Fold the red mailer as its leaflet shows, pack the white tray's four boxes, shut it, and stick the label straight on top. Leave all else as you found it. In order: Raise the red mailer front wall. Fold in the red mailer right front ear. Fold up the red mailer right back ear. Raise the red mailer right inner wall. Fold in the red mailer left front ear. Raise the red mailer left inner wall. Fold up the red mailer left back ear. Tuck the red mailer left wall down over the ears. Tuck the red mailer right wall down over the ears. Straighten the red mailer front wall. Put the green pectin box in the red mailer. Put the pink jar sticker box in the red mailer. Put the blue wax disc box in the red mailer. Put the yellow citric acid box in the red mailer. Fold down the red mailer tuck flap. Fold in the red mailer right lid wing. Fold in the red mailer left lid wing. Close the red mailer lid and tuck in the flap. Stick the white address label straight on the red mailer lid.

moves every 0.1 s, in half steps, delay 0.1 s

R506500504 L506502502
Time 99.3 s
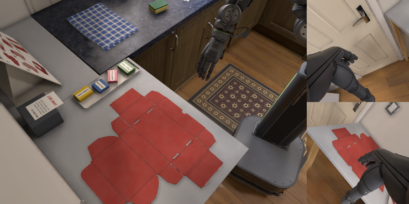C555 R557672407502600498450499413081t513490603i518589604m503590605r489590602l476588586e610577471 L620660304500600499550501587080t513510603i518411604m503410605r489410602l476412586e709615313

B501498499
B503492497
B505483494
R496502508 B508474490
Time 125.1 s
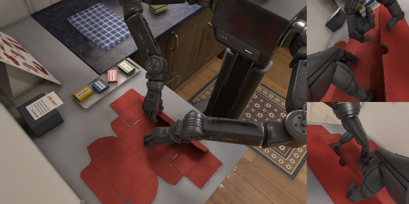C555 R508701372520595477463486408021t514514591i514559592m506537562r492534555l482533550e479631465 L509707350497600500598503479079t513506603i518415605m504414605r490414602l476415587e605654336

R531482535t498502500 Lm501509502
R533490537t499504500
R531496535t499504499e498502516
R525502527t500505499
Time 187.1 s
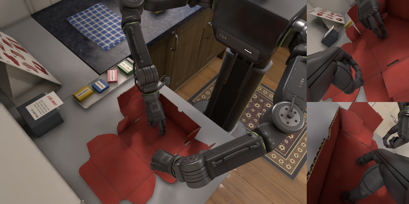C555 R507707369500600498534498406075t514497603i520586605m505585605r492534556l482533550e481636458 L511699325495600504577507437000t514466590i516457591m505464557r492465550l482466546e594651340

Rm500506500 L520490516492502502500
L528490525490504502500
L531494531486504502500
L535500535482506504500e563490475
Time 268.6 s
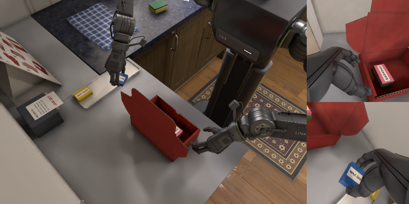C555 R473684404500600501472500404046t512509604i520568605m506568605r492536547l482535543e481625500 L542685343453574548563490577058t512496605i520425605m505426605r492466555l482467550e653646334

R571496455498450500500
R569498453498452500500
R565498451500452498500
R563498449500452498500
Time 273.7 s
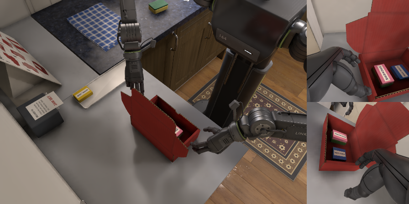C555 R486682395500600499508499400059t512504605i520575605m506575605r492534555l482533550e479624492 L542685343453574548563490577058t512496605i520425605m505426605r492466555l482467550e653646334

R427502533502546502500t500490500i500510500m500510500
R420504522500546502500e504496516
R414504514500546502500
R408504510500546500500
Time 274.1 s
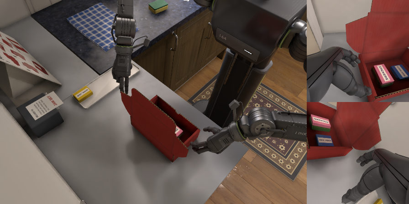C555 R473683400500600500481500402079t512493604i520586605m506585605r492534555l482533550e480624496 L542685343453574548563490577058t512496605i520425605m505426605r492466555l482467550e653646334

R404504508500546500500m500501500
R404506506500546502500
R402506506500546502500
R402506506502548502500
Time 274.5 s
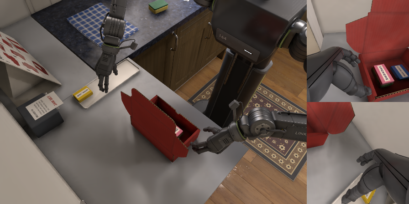C555 R457684401501600500455500411080t512493604i520586605m506586605r492534555l482533550e479625494 L542685343453574548563490577058t512496605i520425605m505426605r492466555l482467550e653646334

R402510506500546502500
R406526512500540502500e495506468
R412542518500532502500e495512470
R430548521
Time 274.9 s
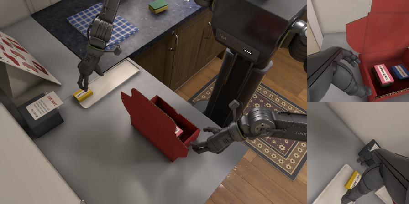C555 R440687403501600500434500425080t512493604i520586605m506586605r492534555l482533550e479626490 L542685343453574548563490577058t512496605i520425605m505426605r492466555l482467550e653646334

R454544519
R478530514
hold
hold
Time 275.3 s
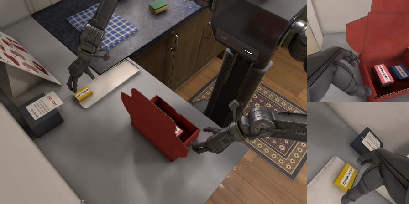C555 R432693405500600500430500429080t512493604i520586605m506586605r492534555l482533550e478628488 L541685343453574548563490577058t512496605i520425605m505426605r492466555l482467550e653646334

hold
R502498500
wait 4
R502496500
hold
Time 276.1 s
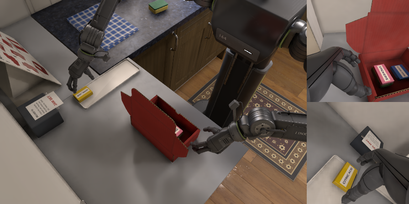C555 R432694405500600500430500429080t512493604i520586605m506586605r492534555l482533550e478628488 L542685343453574548563490577058t512496605i520425605m505426605r492466555l482467550e653646334

hold
hold
R500508500
R496520498
R492534494
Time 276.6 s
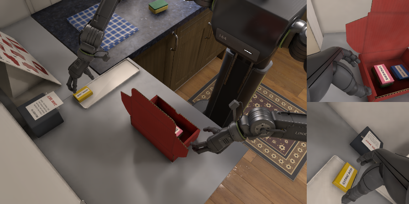C555 R432695405500600500430500429080t512493604i520586605m506586605r492534555l482533550e478629488 L542685343453574548563490577058t512496605i520425605m505426605r492466555l482467550e653646334

R490544490
R490546490
R490542492t500503500i500498500m500497500
R494528494t500508500i500492500m500492500
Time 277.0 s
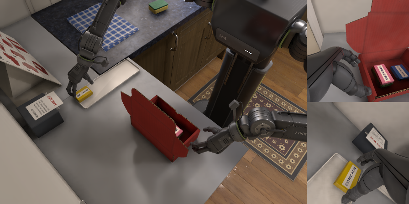C555 R430702403500600500430500429079t512493604i520585605m506586605r492534555l482533550e477632483 L541685343453574548563490577058t512496605i520425605m505426605r492466555l482467550e653646334

R498518498t500512500i500489500m500488500
Rt500508500m500493500
Ri500499500m500498500
Rt501515501i499496501m500495500r500500498l501500498
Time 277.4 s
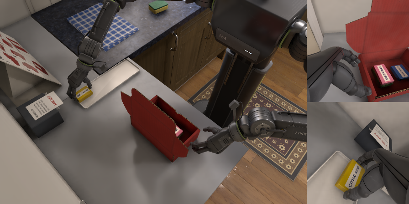C555 R429705403500600500430500429065t512500604i520578605m506578605r492534555l482533550e477634482 L542685343453574548563490577058t512496605i520425605m505426605r492466555l482467550e653646334

R502498502t502524500i499491501m500490499
R504490504i499490501r500500497
R508476508t502523498i499487500m499487499l500500498
R514454514t501523498r500500498e502474520
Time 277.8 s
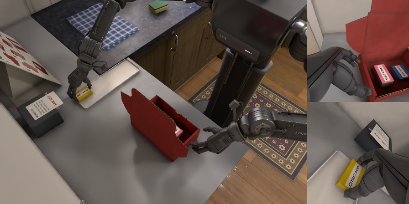C555 R429704403500600500430500429063t513503605i520578606m505578605r492534553l482533547e477633483 L541685343453574548563490577058t512496605i520425605m505426605r492466555l482467550e653646334

R520436518r500500498l500500498
R520436520i500488500m500488499r500500498l500501498
R518450516
R512470508r500500498l500501498
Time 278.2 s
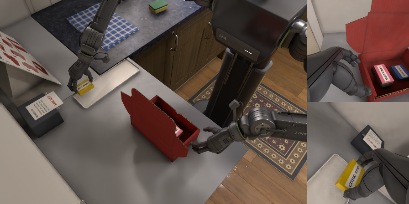C555 R432694406499600500430499429063t513502605i520577605m505577605r492534550l482534545e478628489 L542685344453574548563490577058t512496605i520425605m505426605r492466555l482467550e653646334

hold
hold
Rr499501499l500501499
R502498502
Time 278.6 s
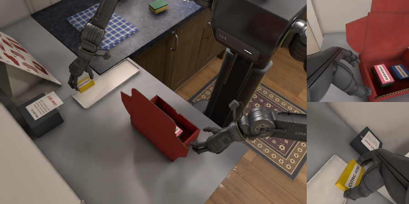C555 R433693406500600500430500429063t513502605i520577605m505577605r491535548l482535543e478628490 L541685343453574548563490577058t512496605i520425605m505426605r492466555l482467550e653646334

hold
R510494502500498500500t500524499r500501499
R524486500500492500500
R552474501500482500500
R584462500500472500500
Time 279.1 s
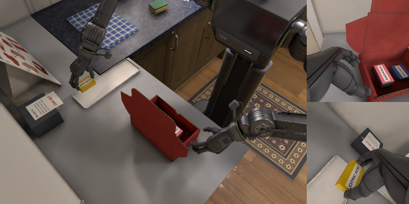C555 R435692406500600500432500427063t512502605i520577605m505577605r492535547l482535543e478628490 L541685343453574548563490577058t512496605i520425605m505426605r492466555l482467550e653646334

R608456498500462500500
R618460492500456500500e507488528
R620470486500452498500e506488518
R616482480500452498500e502492502
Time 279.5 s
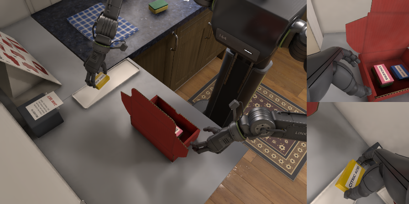C555 R452685405499600500449499414063t512502605i520577605m505577605r492535547l482535543e480626497 L542685344453574548563490577058t512496605i520425605m505426605r492466555l482467550e653646334

R612490476500450498500e500492494
R609496474500450498500
R605498472500450498500
R599496468500452498500
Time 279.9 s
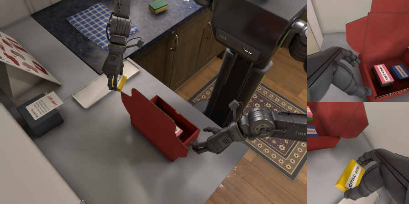C555 R470684401499600500475500403063t512502605i520577605m505577605r492535547l482535543e480624498 L542685343453574548563490577058t512496605i520425605m505426605r492466555l482467550e653646334

R591498462500452498500
R583498456500452498500
R575498451500450498500e493494440
R567498449500450498500t502524498r500501499e495494432
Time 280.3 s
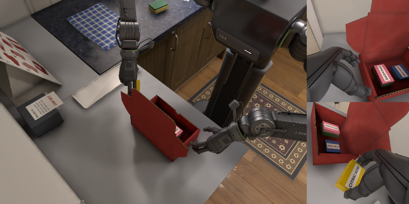C555 R486683393500600500506500400063t512502605i520577605m505577605r492535547l482535543e479624489 L542685343453574548563490577058t512496605i520425605m505426605r492466555l482467550e653646334

R563498447498450500500e495504432
R559500445498452500500e497510428
R557500445498452500500
R553502447500452498500
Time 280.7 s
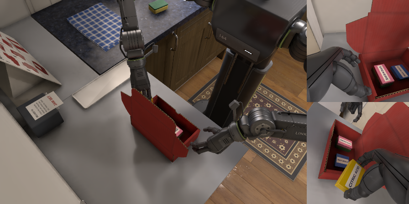C555 R496684384499600500535500406062t512502605i520577605m505577605r492536547l482535543e478624477 L542685343453574548563490577058t512496605i520425605m505426605r492466555l482467550e653646334

R549502447500452498500
R543504449498452500500
R537516451498454500500
R533536455498456500500
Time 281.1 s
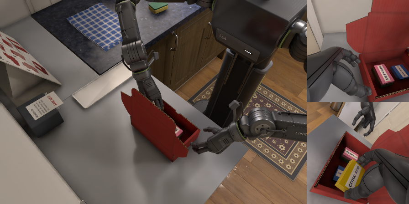C555 R503684376500600500557500418062t512502605i520577605m505577605r492536547l482535543e479627467 L542685343453574548563490577058t512496605i520425605m505426605r492466555l482467550e653646334

R525558464500466500500e513548436
R514578478498480500500e511548456 Le498504500
R504580492498492500500e507540474
R500568500 Le498508500
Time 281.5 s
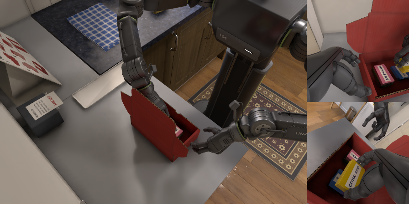C555 R506696369500600500572500430062t512502605i520577605m505577605r492536547l482535543e481637456 L542686343453574548563490577058t512496605i520425605m505426605r492466555l482467550e653646334

R498542502t501512500i499494500m500494499e504524490
R500520502t500501500i500500501m500499500e502514496
Rt500499500i500501500m500501500
Rt500499500i500501500m500502500
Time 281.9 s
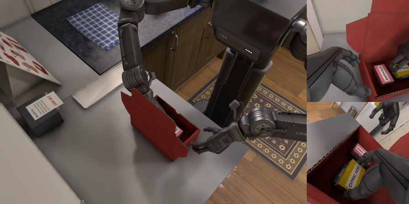C555 R506702369500600500571500430066t512500604i520578606m505578605r492536547l482535543e481639455 L542685343453574548563490577058t512496605i520425605m505426605r492466555l482467550e653646334

Rt500499500i500502499m500502500
Rt500498500i500503500m500503500
Rt500497500i500503500m500503500
Rr500499501l500499501
Ri500501500l500500502
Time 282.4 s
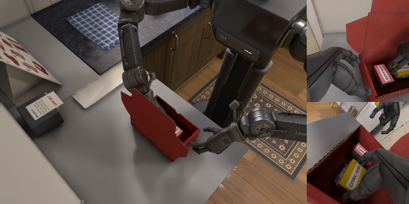C555 R506702369500600500571500430073t512496604i520582605m505582605r492536547l482535543e481639455 L542685343453574548563490577058t512496605i520425605m505426605r492466555l482467550e653646334

Rm500501500r500498505l500499503
Rr500499503l501498503
Rr500499506l501498504
hold
Rl500500503
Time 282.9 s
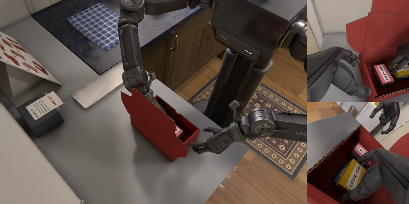C555 R506702369500600500571500430074t512496604i520583605m505583605r492534553l482533548e481639455 L542685343453574548563490577058t512496605i520425605m505426605r492466555l482467550e653646334

R502490504r500500502
R502474504r500500501
R502448504 L496502508
R502418504 L484510518
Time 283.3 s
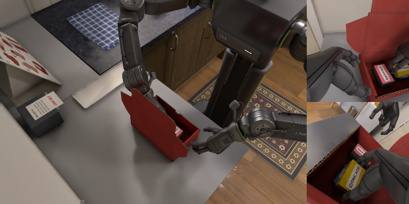C555 R506700369500600500571500430074t512496604i520583605m505583605r492534555l482533550e481638456 L542685343453574548563490577058t512496605i520425605m505426605r492466555l482467550e653647334

R508402510496506496500 L478520524
R512400518490518490500e489454546 L478532524
R516412522484526486500 L484538518
R516428524484528486500 L490538514
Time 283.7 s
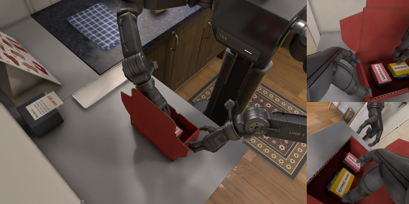C555 R508684371503600496567495426074t512496604i520583605m505583605r492534555l482533550e479630462 L538689346453574548563490577058t512496605i520425605m505426605r492466555l482467550e648650333

R514450518488520488500 L496528508
R508472510492512492500
L500512504
hold
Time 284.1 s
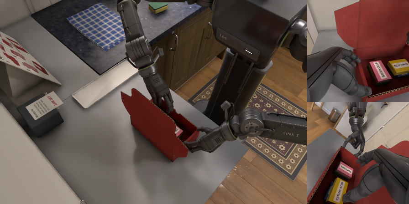C555 R510676373508599489558486420074t512496604i520583605m505583605r492534555l482533550e479628468 L538692347452574547563491577058t513496605i522425605m505426605r492466555l482467550e648651333

hold
Li497500501
Lt498499500
Li496500501
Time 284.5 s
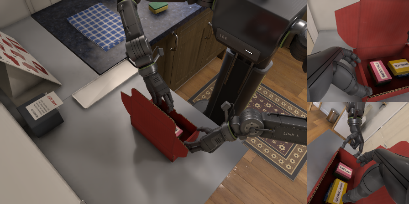C555 R510676373508599488557485419074t512496604i520583605m505583605r492534555l482533550e479628468 L538692347452574547563492577058t514497605i522426605m505426605r492466555l482467550e648652333

R496500502
R496502502 Lt498499500i496500500
R496502502 L498512504t498499500i496500500
hold
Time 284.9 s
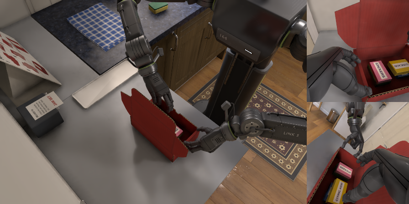C555 R510676373508599488557485419074t512496604i520583605m505583605r492534555l482533550e479628468 L538692347451574547563492577058t513497605i521426606m505426605r492466555l482467550e648652333

Li496500500
Lt498498500i495500500
hold
R498498500t501504500i500497500m500497500 Lt497498500
R498492500496506500500t501509500i500491500m500491500 L500512504500502498500
R498482500490514498500t500513500i500488500m500488500 L500512504498502500500
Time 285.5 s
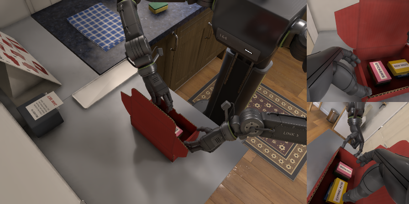C555 R509676373508599488557485419066t513500604i520579605m505579605r492534555l482533550e478628468 L537692347451574547563493577058t513497605i520426606m505426605r492466555l482467550e648652333

R498472502482524496500t500513500i500488500m500488500 L500512504498500500500i496500499
R500464502476530494500t500513500i500488500m500488500
R498458502472534491500t500511500i500488500m500488500e501466544
R500458500470536491500t500503500i500499500m500499500e505456538 Lt497497500
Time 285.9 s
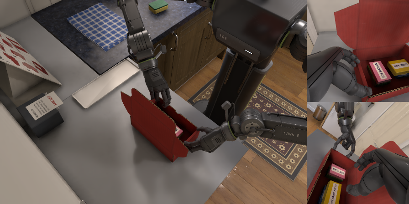C555 R509672373508597477545476414038t513514604i520565605m505565605r492534555l482533550e478626473 L537692347451574547564494577059t513497604i519425605m505426605r492466555l482467550e648652334

R500458500470536491500t500499500i500499500m500499500e507454534 Le494502500
R502458502472534489500t500503500i500497500m500497500 Lm501500501
R504458502472534489500t500504499m500496499 Lt496497500i497501501
R502458500472534489500t500501500i500498500m500498500
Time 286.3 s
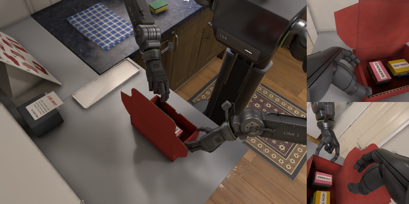C555 R509663372506590458523458412028t513519604i520559605m505560605r492534555l482533550e479621481 L538692347451574546564494577058t514496604i519425605m505425605r492466555l482467550e648651333

R498458496470536493500t500502500i500498500m500499500
R492458494468538493500t500507499i499496499m500496499r500500499l500500499
R490460490468538495500t500501500i500499500m500499500r499500500l501500500 Lt495498500i498501500
R488460488468538497500i500501500r500500501 Lm501500500
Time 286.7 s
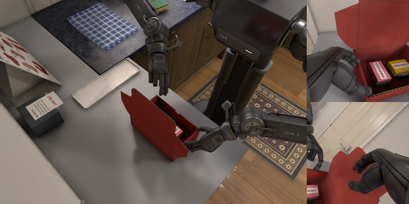C555 R509656371498582442503442418021t513523604i520556605m505557604r492534555l482533550e477633484 L538692347451574546563494577058t514496605i519425605m505425606r492466555l482467550e648651334

R488462486470538499500r500500501l500500501 Li498501500
R486464482470538501500e501542468
R484466480470538503500e503538458 Li498501500
R480466476470538505500e503530452 Lt494497500
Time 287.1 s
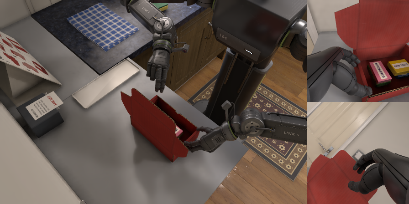C555 R506650368486572432489431429026t513520604i520558605m505559605r492534556l482533550e477639481 L538692347451574546563494577058t514496605i520425605m505426606r492466555l482467550e648651334

R477468472470538505500 Lt494497499
R469472463474534505500
R461484455482526504500 Li498502500
R453500451490514504500 Lt493497500
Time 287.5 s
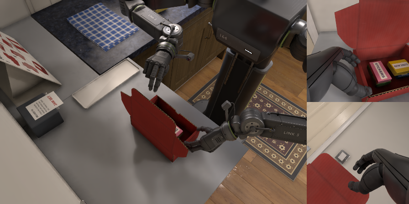C555 R501644361469559426477419446026t513520604i520558605m505559605r492534556l482533550e478645470 L538692347450574546563494577059t514497604i520425605m505425605r492466555l482467550e648652334

R463520463
R478534482 Lt493496500m500499499
R492532496
hold
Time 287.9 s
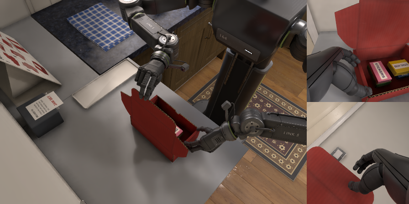C555 R496648357466557425477418448026t513520604i520558605m505559605r492534556l482533550e479649468 L537692347451574546563494577059t514497604i520425605m505425605r492466555l482467550e648652334

Lt492496500m500500501
Rt500503500i500497500m500498500
Rt500505500i500495500m500495500 Lt492496500
Ri500495500
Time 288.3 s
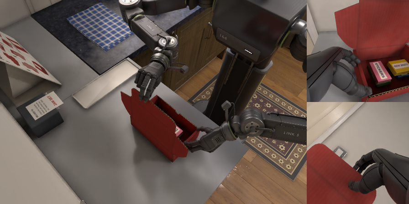C555 R496649357466557425477418448021t513522604i520556605m505557605r492534556l482533550e479649468 L538692347451574546563494577059t513496605i520425605m505425605r492466555l482467550e648651333

Rt500504500i500495500m500495500 Lm500501500
Rt500503500i500499500m500495500
Rt500499500m500495500 Li498502501
Rm500495500 Lt491496499
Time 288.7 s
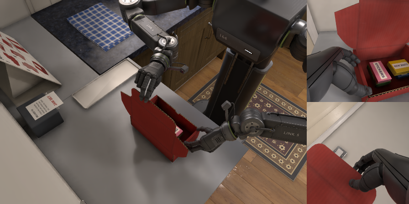C555 R496649357466557425477418448015t513524605i520554606m505550605r492534556l482533550e479649468 L538692347451574546563494577058t513496605i520425605m505425605r492466555l482467550e648651333

Rm500495500
Rm500495500 Lt497495500i500503500m500502500
Rm500495500 Lt499490500i500505500m500505499r500499498l500499498
Rt500504499i500497499m500499499r500500499l500500499 Lt500484500i500508500m500507499r500500497l501500498
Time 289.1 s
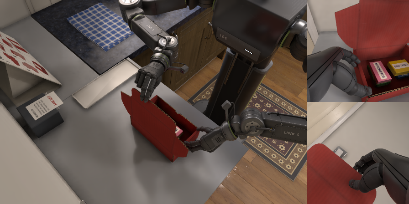C555 R496649357466557425477418448013t513523604i520554606m506544605r492534556l482533550e479649468 L538692347451574546563494577057t514496605i520425606m505428605r492466555l482467549e648652334

Rt501510498i499494499m499498498r500500498l500500498 Lt499487500i499507500m500504500l501500498
Rt501516496i499492498m499496497r500500497l501500498 Lt497493500i499505500m500500501r500500498l501500498
Rl501500498 L498510504t496499499i498503500m500497500r500500498
Ri499491497m500493497r500500498l501500498 Lt496502500i498501500m500497500r500500498l500500498
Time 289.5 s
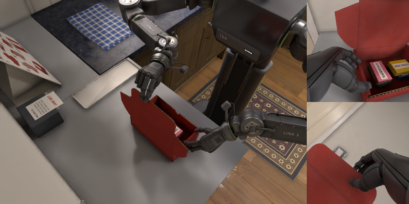C555 R496649357466558426477418447008t513527604i520552605m505544605r492534553l482533548e479649468 L537693347450574546563494578046t517488605i521427605m505431605r492466552l483467547e648652334

Rt500513496r500500498 L500510504500502498500t496504500m500497500r500499498l500499499
R498500500r500500498l500500498 Lt496504500i498500500m500498500r500499500
R496502498r500500498 Lt496505500m500498500l500500501
Lr500500502
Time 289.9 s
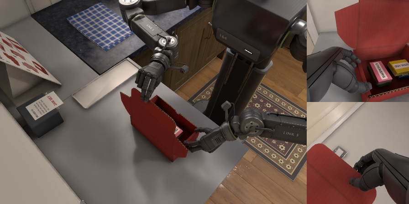C555 R496649357466558426477418447007t513527604i520551605m506543605r492533551l482533546e479649468 L537693347450574545563495577050t517490605i521427605m505427605r492465551l482466546e648652334

R498504500r500500498l500501498e500496498 Li499500500l500501502
R500506502 Lr500500502
R504508506 Li499499500
R508512510r500501499l500501499 Lt496503499l500500501
